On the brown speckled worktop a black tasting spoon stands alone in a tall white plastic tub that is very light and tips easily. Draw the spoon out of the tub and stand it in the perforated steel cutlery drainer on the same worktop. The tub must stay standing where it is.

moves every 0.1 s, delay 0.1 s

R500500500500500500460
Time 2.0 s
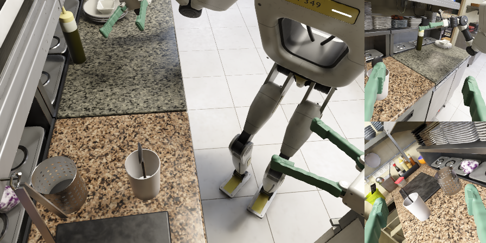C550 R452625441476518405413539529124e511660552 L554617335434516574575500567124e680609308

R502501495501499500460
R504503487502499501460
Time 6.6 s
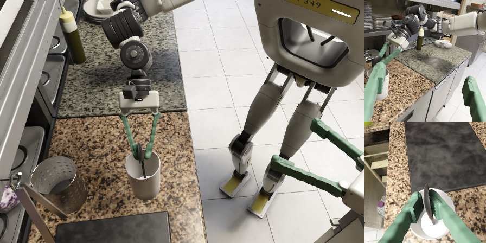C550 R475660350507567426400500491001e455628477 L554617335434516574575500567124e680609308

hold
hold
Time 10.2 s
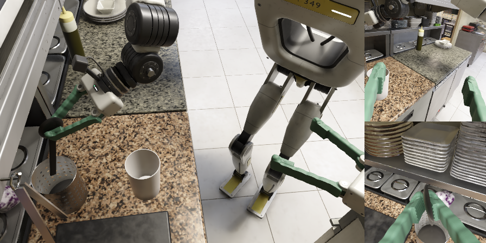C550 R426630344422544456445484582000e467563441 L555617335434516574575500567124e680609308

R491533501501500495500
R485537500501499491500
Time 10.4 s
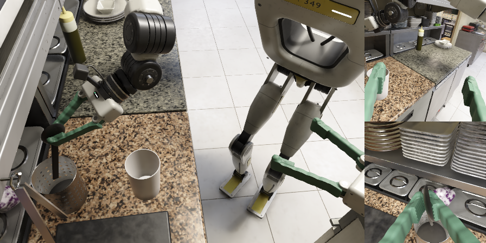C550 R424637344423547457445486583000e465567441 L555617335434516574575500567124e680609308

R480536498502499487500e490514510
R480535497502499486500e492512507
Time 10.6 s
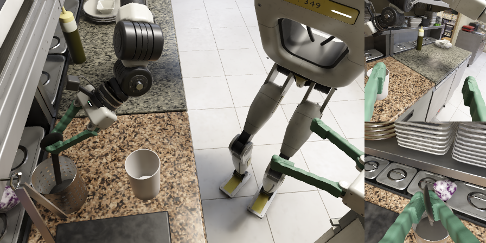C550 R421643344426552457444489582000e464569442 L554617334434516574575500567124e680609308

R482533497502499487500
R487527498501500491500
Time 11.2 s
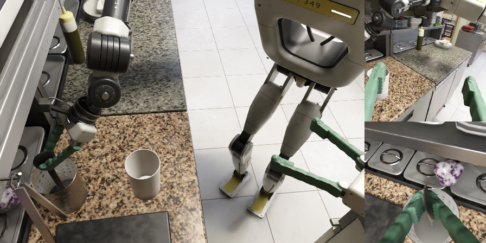C550 R413659343437566458443497582000e461577443 L554617335434516574575500567124e680609308

hold
hold
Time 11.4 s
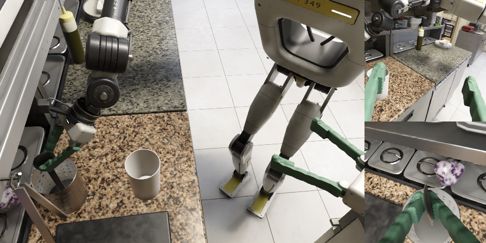C550 R413660343438566458442498582000e461578444 L555616335434516574575500567124e680609308

R500502500501500500539
hold
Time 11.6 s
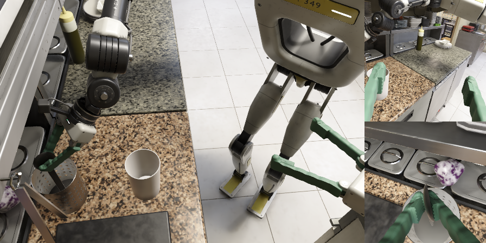C550 R413660343438566458442497582000e461578444 L555617335434516574575500567124e680609308

hold
hold
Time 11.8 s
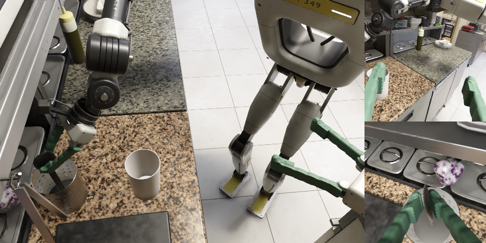C550 R413660343438566459442497582022e461578443 L554617335434516574575500567124e680609308

R500499500
hold
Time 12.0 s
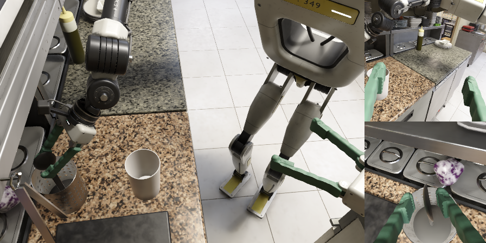C550 R413660343438567459442497582043e461578443 L554617335434516574575500567124e680609308

hold
hold
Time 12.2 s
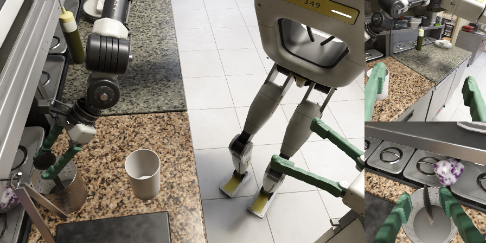C550 R413660343438566459442497582045e461578443 L555617335434516574575500567124e680609308

R503497502500500500540
R508492506500500500540
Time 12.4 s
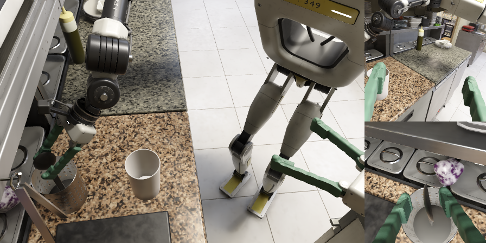C550 R414660343438567459442497582045e461578444 L554617334434516574575500567124e680609308

R515484510499501500540
R523478515500501500540
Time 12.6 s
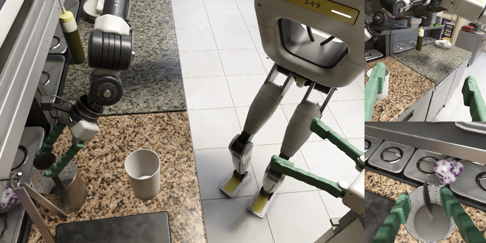C550 R417656345438566458443497582060e460575446 L554617334434516574575500567124e680609308

R530475518500500500530
R534474520e499478511
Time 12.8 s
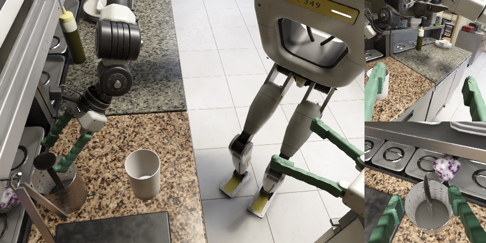C550 R423651349438566458442497582088e460571449 L554617335434516574575500567124e680609308

R536477520e503477507
R534481519
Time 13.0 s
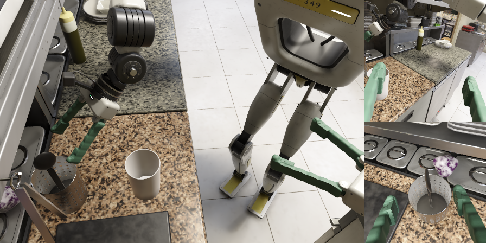C550 R431645353438566457442498582090e460566451 L554616335434516574575500567124e680609308

R529487516
R521492510
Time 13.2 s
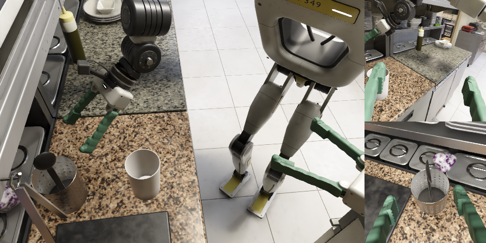C550 R438642357438566458442498582090e460563452 L555617335434516574575500567124e680609308

R512497506
R505499502
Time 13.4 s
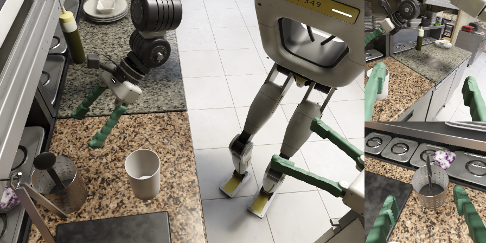C550 R441641359438566458442498582090e461562452 L555617335434516574575500567124e680609308

hold
R500500500
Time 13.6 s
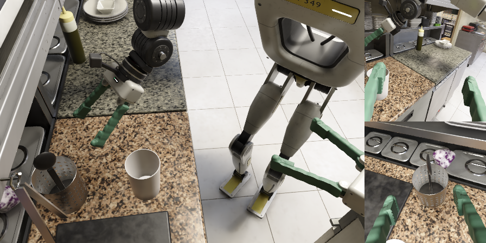C550 R441641358438566458443497582090e461562451 L554617335434516574575500567124e680609308

hold
hold
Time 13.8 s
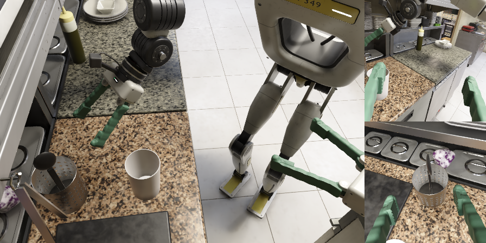C550 R441641359438566458443497582090e461562451 L554617335434516574575500567124e680609308

hold
hold
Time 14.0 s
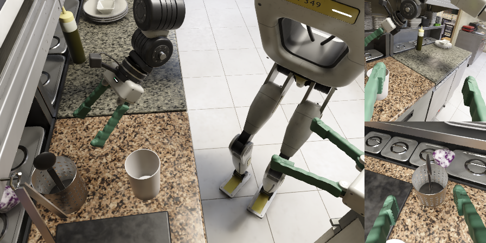C550 R441641359438566458443497582090e461562451 L554617335434516574575500567124e680609308

hold
hold
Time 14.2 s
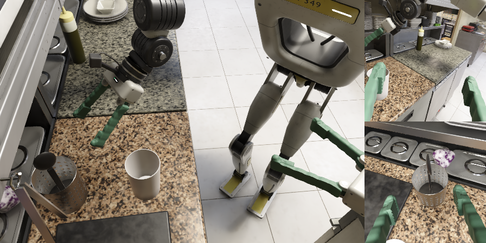C550 R441641359438566458443497582090e461562451 L554617335434516574575500567124e680609308

hold
hold
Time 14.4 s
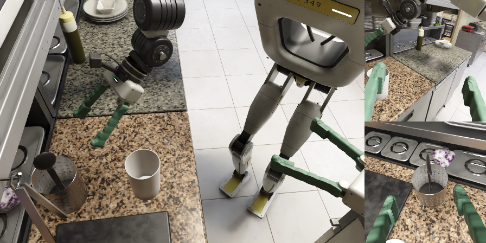C550 R441641359438566458443497582090e461562451 L554617335434516574575500567124e680609308

hold
hold
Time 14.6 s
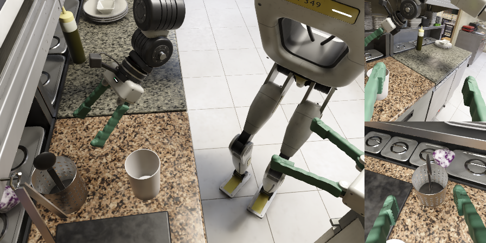C550 R441641359438566458443497582090e461562451 L554617335434516574575500567124e680609308

hold
hold
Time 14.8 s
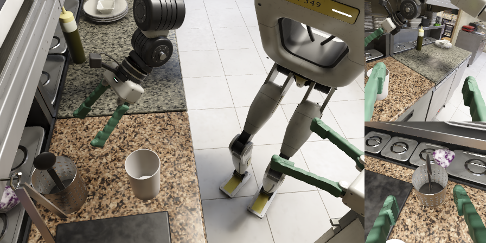C550 R441641359438566458443497582090e461562451 L554617335434516574575500567124e680609308

hold
hold
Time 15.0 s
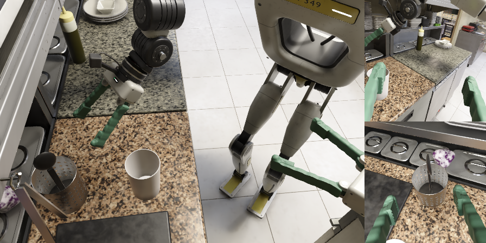C550 R441641359438566458443497582090e461562451 L554617335434516574575500567124e680609308

done
